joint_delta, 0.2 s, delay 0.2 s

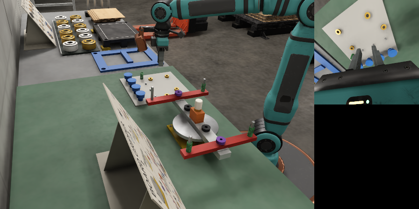R joints 37 -6 108 0 78 -20, 482 -312 134, 0 1 -100, 28 96 1, 29. Base. Camera 942 716 632, -34 -77 -54, -92 38 4

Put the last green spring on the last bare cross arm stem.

R548595445495459458500 B500500500
